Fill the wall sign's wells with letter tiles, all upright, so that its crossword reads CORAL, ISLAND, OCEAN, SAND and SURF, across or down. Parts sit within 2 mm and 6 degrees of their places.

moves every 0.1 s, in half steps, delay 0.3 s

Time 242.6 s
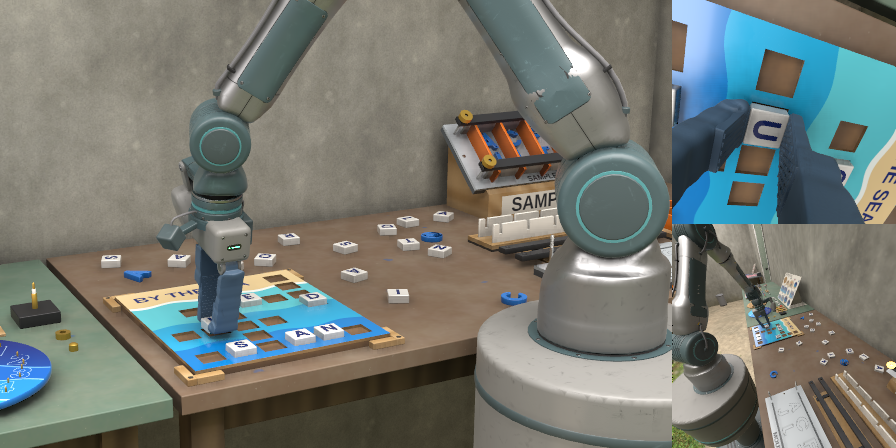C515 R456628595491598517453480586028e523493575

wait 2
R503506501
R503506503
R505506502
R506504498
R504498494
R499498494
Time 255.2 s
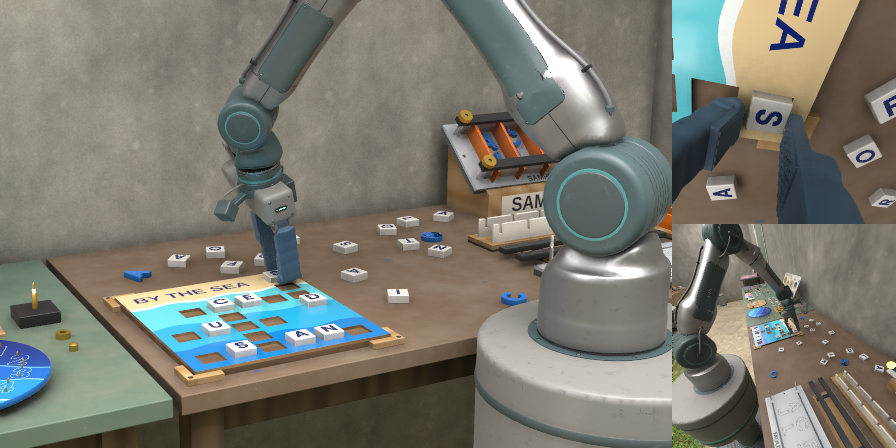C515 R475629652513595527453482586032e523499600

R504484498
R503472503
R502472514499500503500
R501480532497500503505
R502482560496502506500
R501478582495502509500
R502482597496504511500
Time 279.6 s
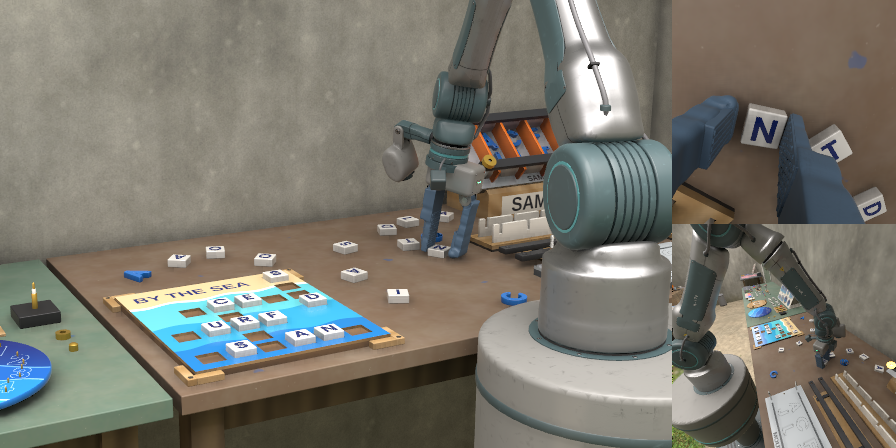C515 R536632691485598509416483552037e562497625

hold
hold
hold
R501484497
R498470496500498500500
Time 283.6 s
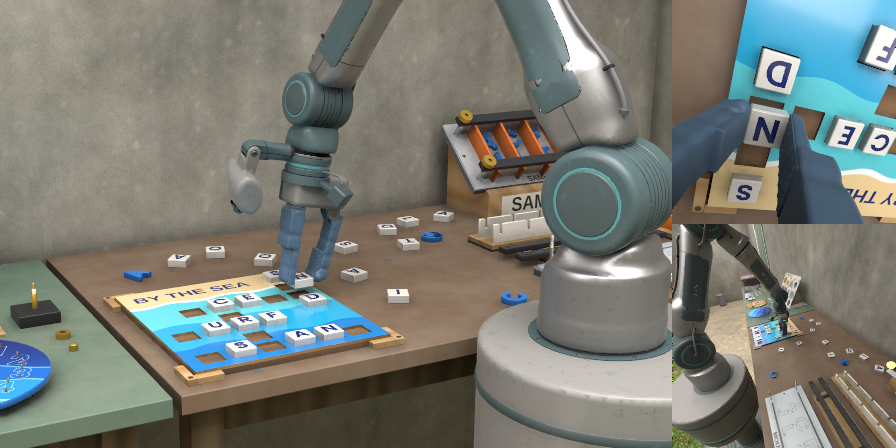C515 R481625628484598492414482453028e539489596

R502508499
R502506499
R502506499
hold
hold
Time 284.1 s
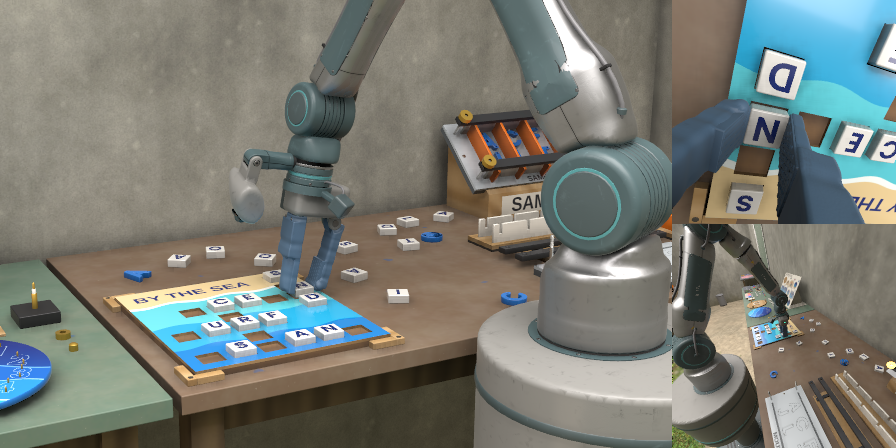C515 R481629628483598492414482453028e537490598

hold
R502498499
R502496499500500500510
R502496499500500500504
hold
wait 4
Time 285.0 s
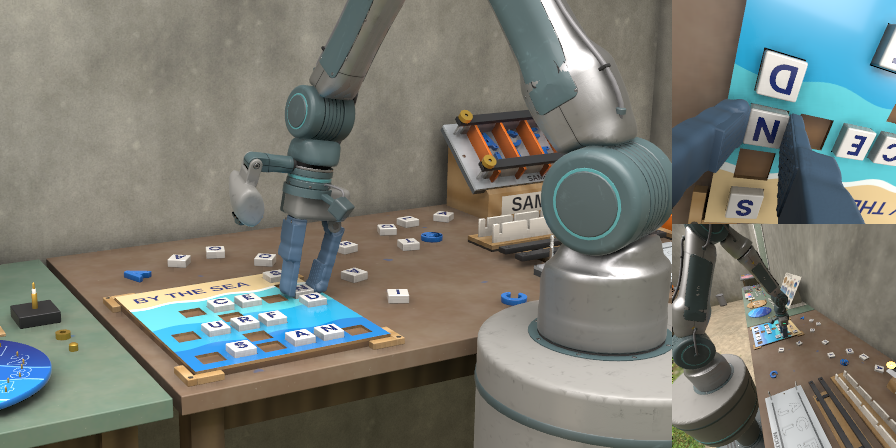C515 R481629628484598492414482453028e537491598

hold
R502484499
R503472501
R506472513500498500500
R509482531500496500505
R515486555500494500500
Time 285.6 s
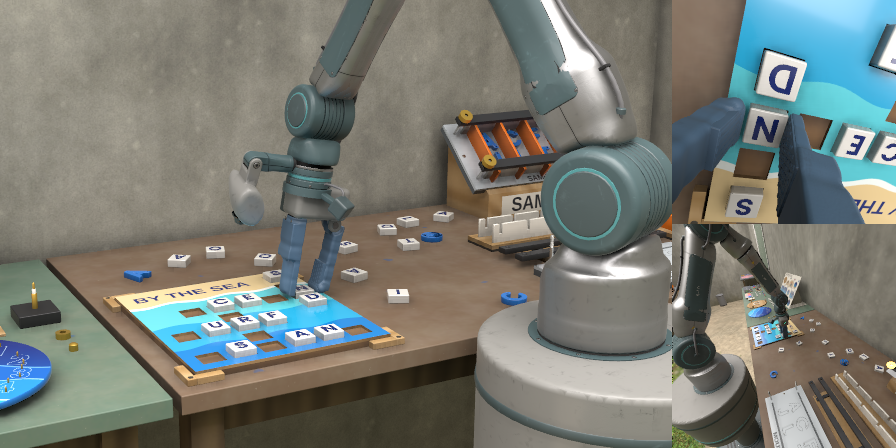C515 R481628628484598492414482453032e539489597

R521486574500492500500
R524486587500490500500
R528488595500490500500
R527492599502490499500
R528496601502490499500
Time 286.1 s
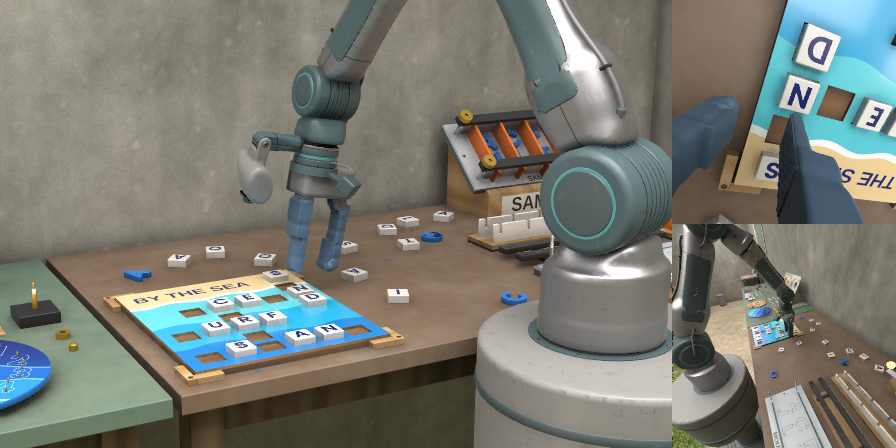C515 R484623641484598491416481448037e541491603

R528500601502490499500
R527504599501490497500
R528506595501490497500
R524508587502490499500
R522508576502492499500
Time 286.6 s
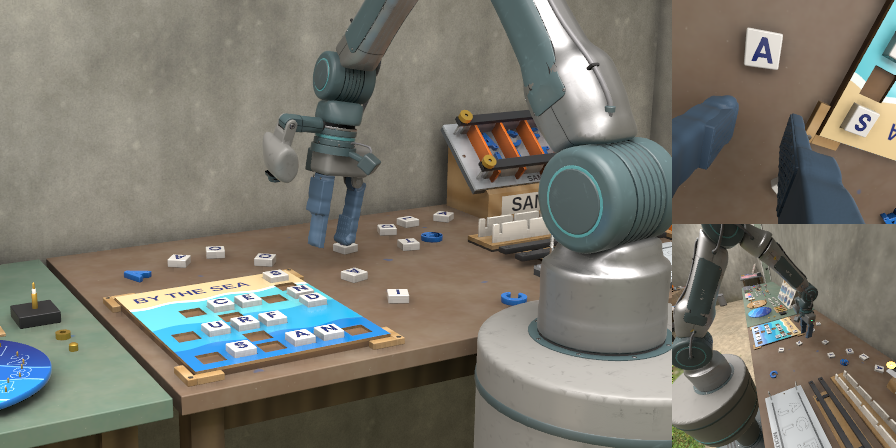C515 R492622669485598489422482441037e543498618

R517506560502494499500
R510504539
R506500519
R502498506
hold
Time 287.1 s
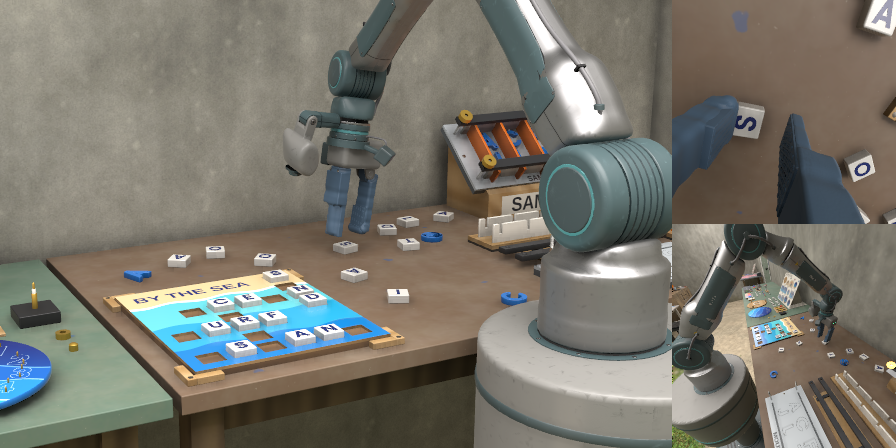C515 R497625690487598488426483435037e543506630

R499498498500498500500
hold
hold
hold
hold
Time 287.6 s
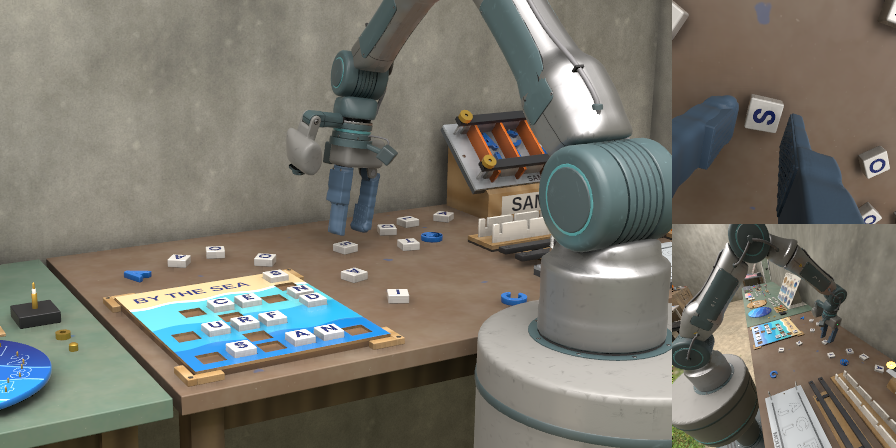C515 R498625692487598488427483434037e543507630

R498496496
hold
R500498496
hold
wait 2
R499508498
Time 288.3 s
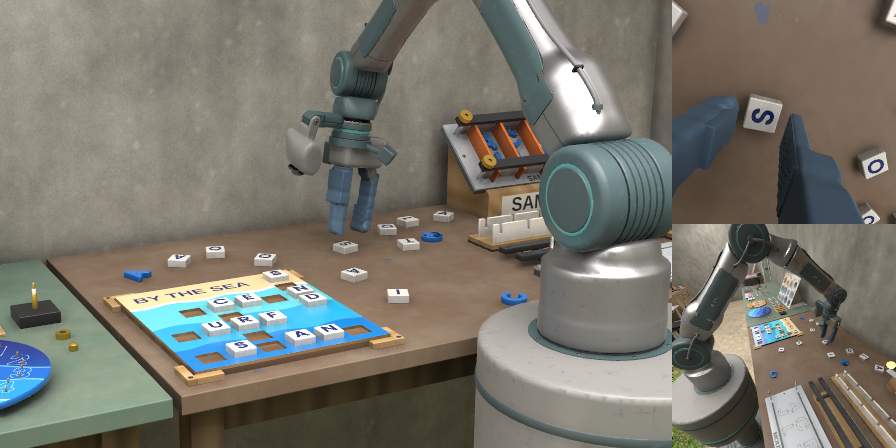C515 R498625691487598488427483434037e543507630

R499520498
R501526497
R501524497
R501514497
R499508498
hold
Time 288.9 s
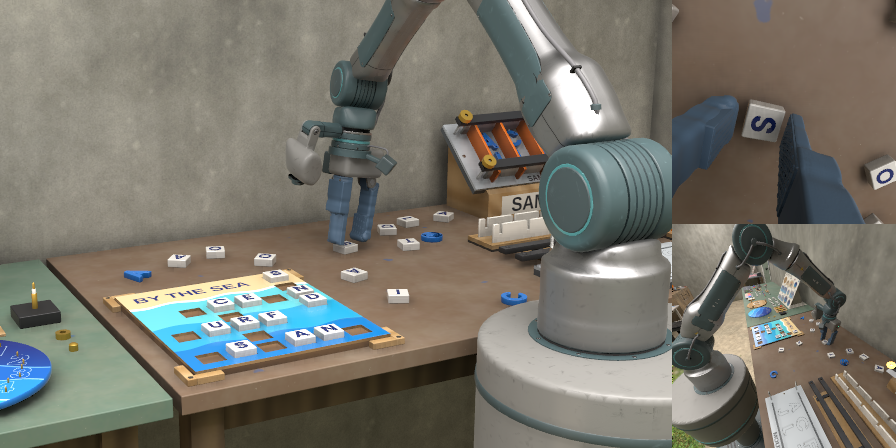C515 R498630691487598488427483434037e542509632

hold
R501496497501500502463
hold
hold
hold
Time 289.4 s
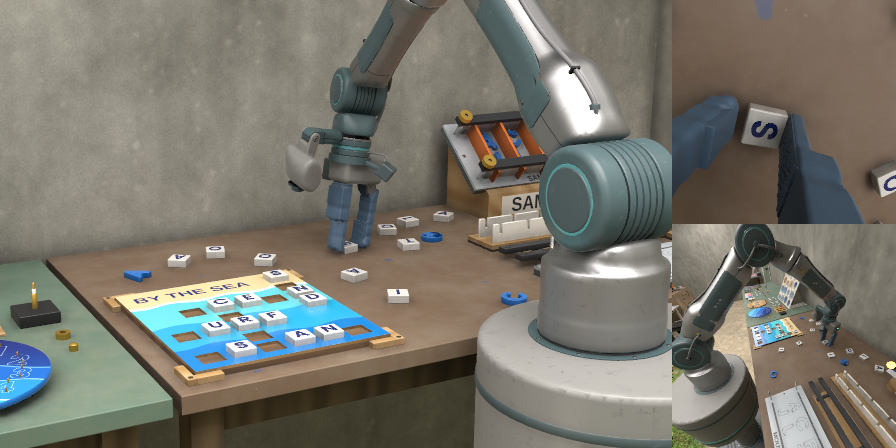C515 R498632691487598488427482434037e542510633

hold
hold
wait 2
R499484498
R498470496
R496468486500496500500
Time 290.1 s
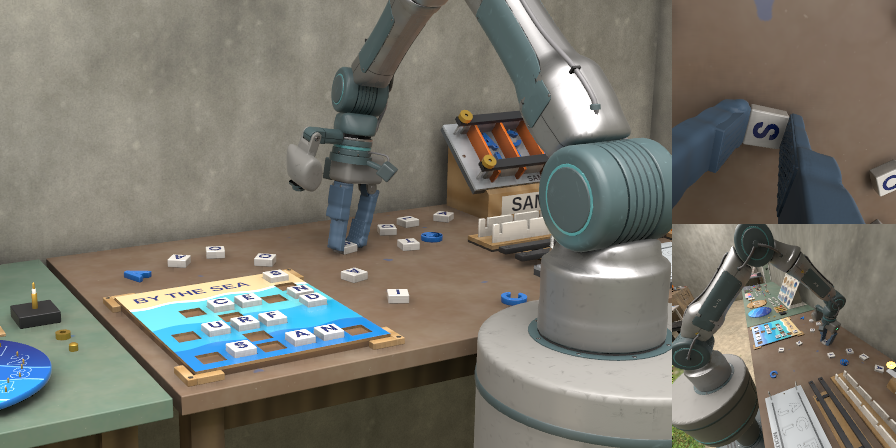C515 R498631691487598488427482434028e542510633

R490474472499490498500
R479480446499482498500
R468482425500474500500
R461482408500470500500
R458480398500466500500
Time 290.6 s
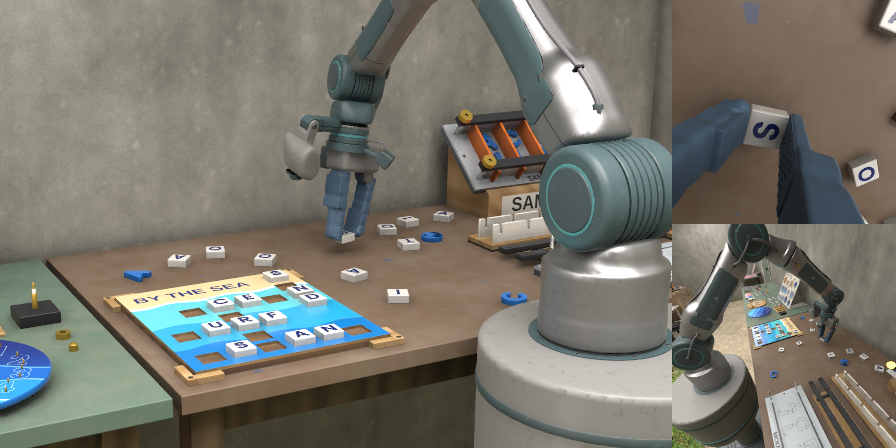C515 R495625685488598487432483429028e542505627

R457482394498464501500
R458482396498464501500
R458486396498464501500
R457490394498464501500
R457494394498464501500
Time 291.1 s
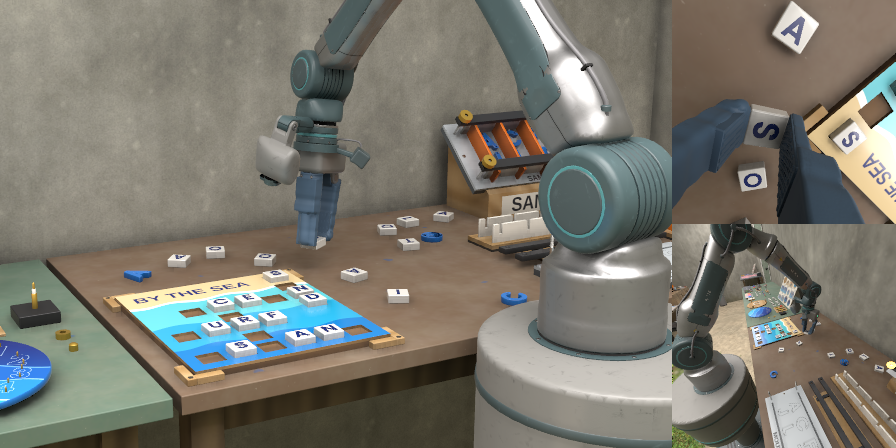C515 R484621659493599485457483411028e537498613

R456496397498462501500
R458498396498462501500
R458500396498464501500
R458500396498464501500
R458502396498464501500
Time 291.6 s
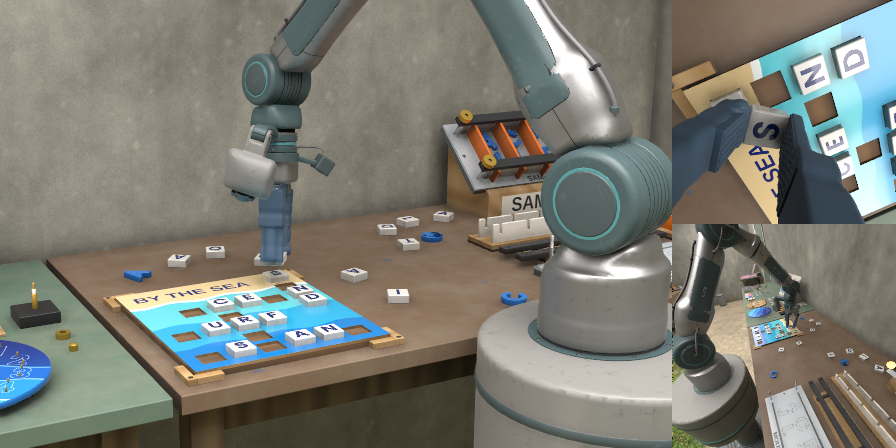C515 R473620634498599483487483402028e532495602

R458502396498464501500
R457504399498464501500
R459506404498464501500
R461508410498466501500
R468510425498472501500
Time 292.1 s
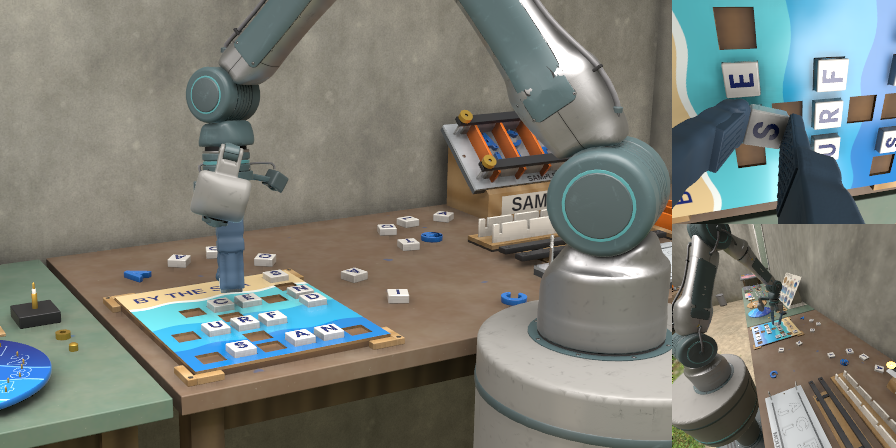C515 R461621606504599484521483404028e525495590

R477512440498480501500
R485510461499488503500
R493504479499492503500
R499500492
hold
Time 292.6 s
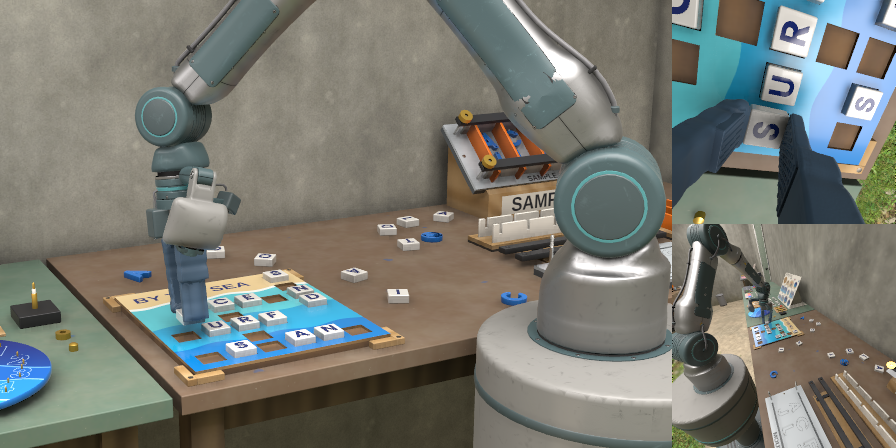C515 R451625585508599485545483413028e516498579

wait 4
R503498503
hold
hold
R504496500
hold
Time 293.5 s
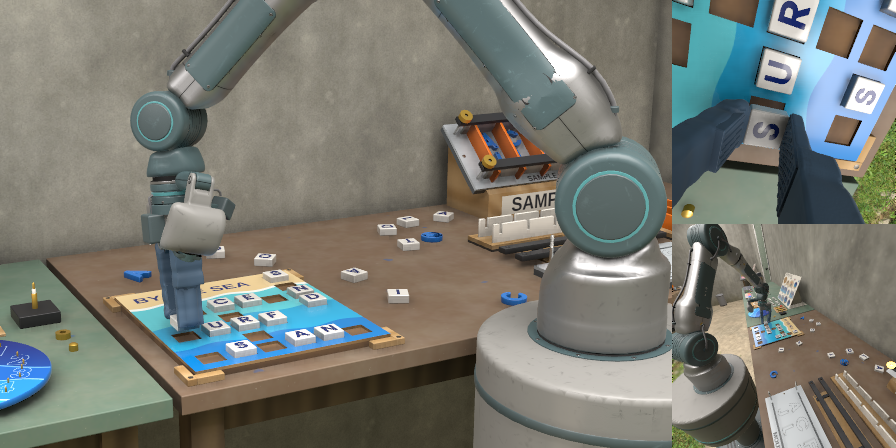C515 R451625584508598485547483413028e515499579

hold
R502502499
R503508497498500501500
R503510497
R504510498
